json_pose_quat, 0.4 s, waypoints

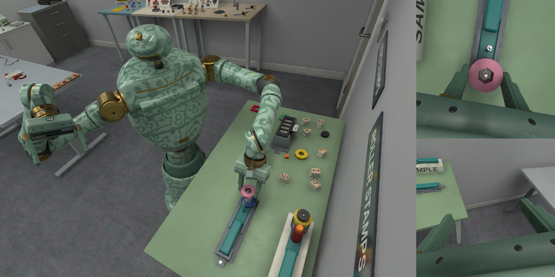R 377 -403 385, 87 3 -49, 25 -88 40, 110. L 617 65 100, 16 -28 -95, -88 -48 0, 51. Base. Camera 962 -195 805, -66 27 -70, 48 87 -12
{"right": {"position": [0.377, -0.403, 0.385], "rotation": [0.113, 0.836, 0.219, 0.490], "gripper": 0.110}, "left": {"position": [0.617, 0.065, 0.100], "rotation": [0.081, 0.849, -0.503, 0.141], "gripper": 0.051}, "base": [0.000, 0.000, 0.000]}

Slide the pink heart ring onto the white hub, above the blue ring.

{"right": {"position": [0.377, -0.403, 0.386]}, "left": {"position": [0.618, 0.066, 0.067], "rotation": [0.080, 0.849, -0.503, 0.141], "gripper": 0.047}}
